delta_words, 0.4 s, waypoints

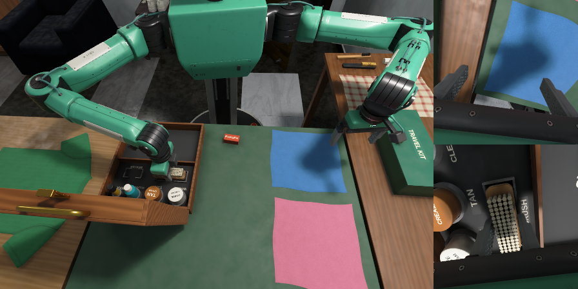R -214 728 374, 0 100 0, 10 0 99, 35. L 384 615 409, 0 100 1, -100 0 -3, 110. Base. Camera 767, -5 83 56, 100 6 0

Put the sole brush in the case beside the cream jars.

R down 11 away 1 close 6 L right 0 B500500500
